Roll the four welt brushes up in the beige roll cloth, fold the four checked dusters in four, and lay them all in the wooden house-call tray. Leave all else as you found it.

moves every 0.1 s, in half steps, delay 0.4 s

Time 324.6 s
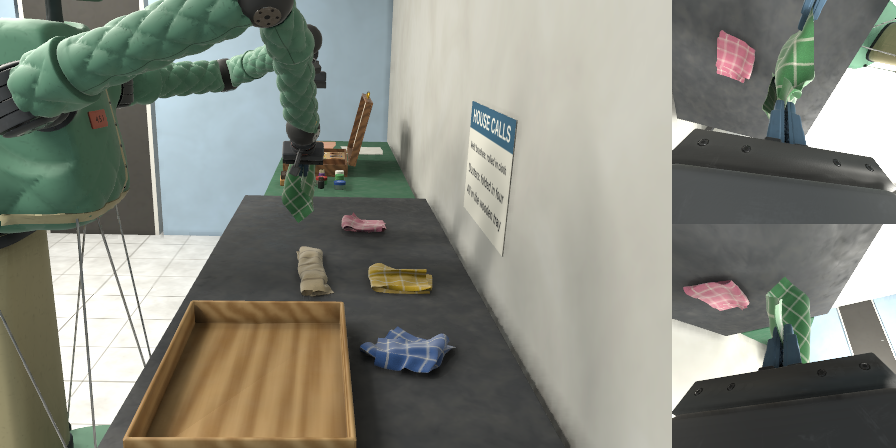C517 R475594676498573568400498500002e456470544 L477558705500600500401500487002e398532798

R480482467476526503500e437432586 L511516488500498500500
R479484473480526504500e445450574 L509514489500496500500
R479486481484524503500e459468560 L506514492
R478484490485524505500e468480549 L506512492502496499500
R477484498487524506500e479488540 L505510493
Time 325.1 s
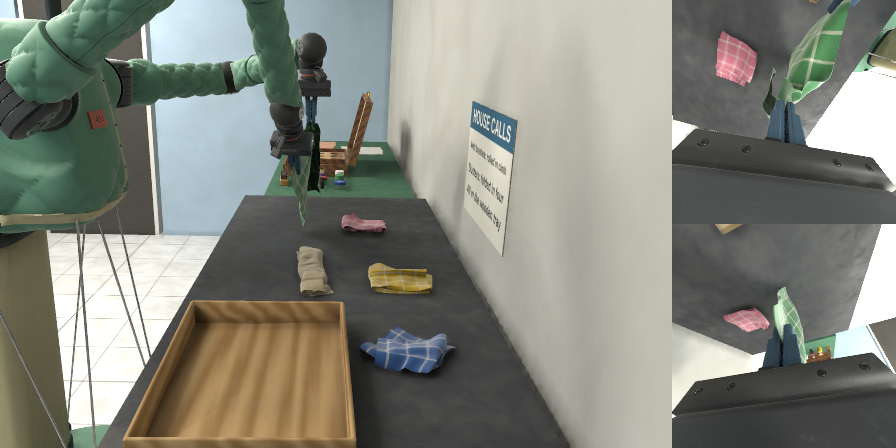C517 R471590666510587548402500521002e436440567 L481563703500600500401500484002e401534796

R474484507488526508500e485494534 L505510493500498500500
R472484511489528509500e488498535 L505508493500496500500
R468484515489530509500e492502531 L503510495
R466484519489532509500e498506525 L503510495499496498500
R464482523489532509500e504510523 L503510495
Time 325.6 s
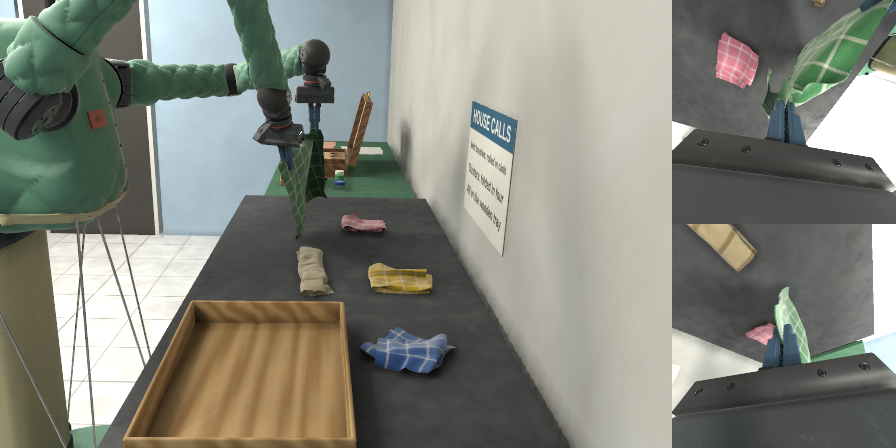C517 R466587664515593533410500543002e423431580 L483567702500600500402500482002e403536795

R466482525491532511500e511514519 L503508495500496500500
R465482527491534511500e516518518 L502508493
R465484530491534511500e522522516 L502508493
R465486530491532511500e526526515 L502506496500498500500
R467484532491532511500e530528513 L502506496500496500500
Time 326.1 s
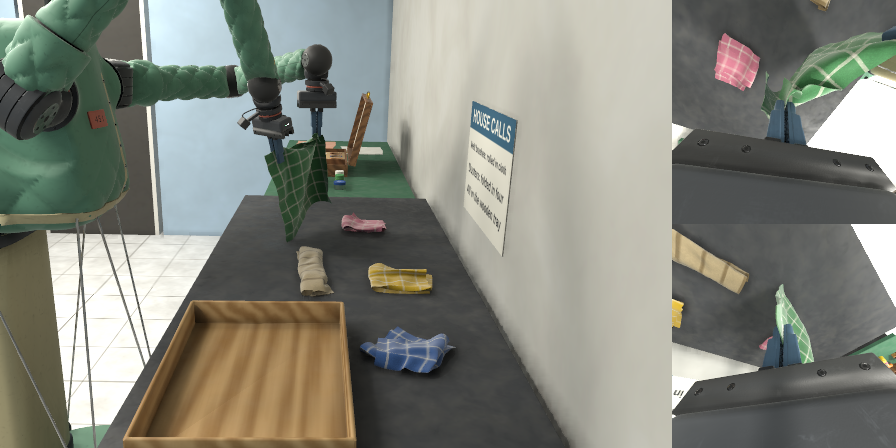C517 R458583669514597519425498566002e418428587 L484571701500600499402500479002e404537795

R467486532494530511500e533532511 L502506496
R468486530494528511500e536534508 L502506496502496499500
R468486528494526508500e538536507 L502504496
R473488526494524508500e541538507 L500502494500498500500
R476488524495522507500e538536510 L499502496
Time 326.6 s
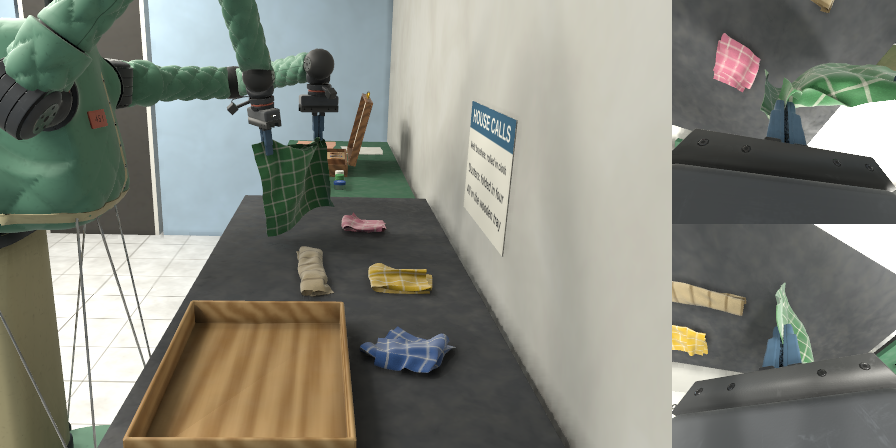C517 R450580677509599507448498586002e420431591 L486574700500600500403499476002e405538794

R479490521497518505500e530532511 L500502497
R482492519498514504500e528530510 L500500497500498500500
R486494512498510504500e528530508 L497498497
R491494505e524524506
Re517520507
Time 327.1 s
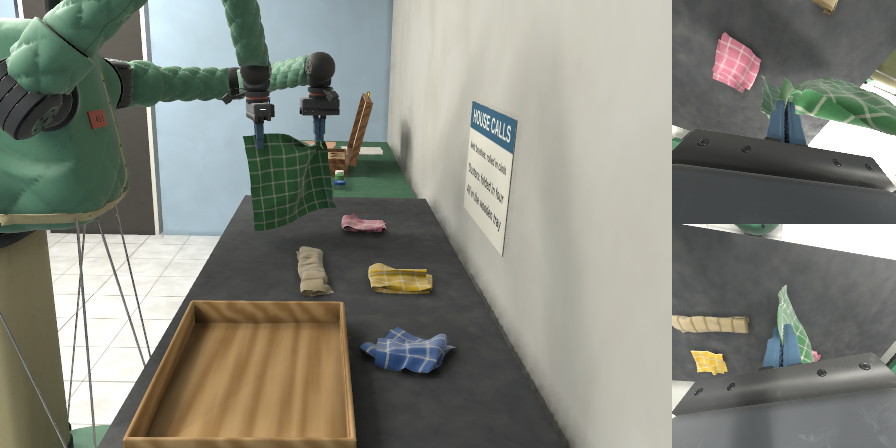C517 R443577685502600501468500595002e426436591 L486576700500600500403500475002e405538794

hold
hold
hold
hold
hold
